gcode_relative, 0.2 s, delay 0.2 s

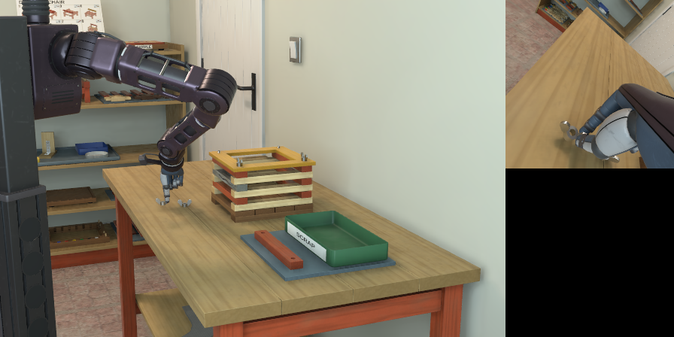R 338 -145 30, -2 2 -100, 72 69 0, 0, tips 13 31 104, 14 43 105, 5 37 56, -9 35 50, -18 34 45. Base. Camera -1029 -1426 544, 79 57 -23, 58 -81 -1

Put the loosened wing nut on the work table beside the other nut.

M100 (thumb) -0.6 -6.3 0.3
M100 (index) -0.8 4.6 0.6
